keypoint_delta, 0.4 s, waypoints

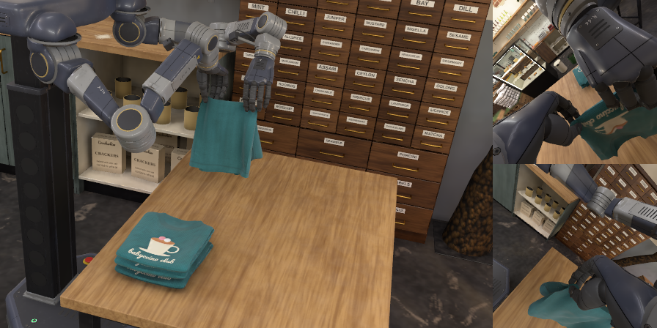R -65 574 1567, 1 100 2, 24 -2 97, 0, tips 15 44 121, 22 59 125, 4 60 124, -13 56 122, -27 58 109. L 64 573 1535, 0 100 -2, 24 2 97, 2, tips 16 -42 123, 22 -59 125, 4 -58 125, -12 -53 121, -28 -55 109. Base. Camera 1642, 4 44 90, 100 -9 0

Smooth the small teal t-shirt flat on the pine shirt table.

R488500502500500501500500501t502512494i499489496m500498499r500500500l500500500 L488499502498500495500501504t501483493i499513495m500506498r500499500l500500500 B500500500
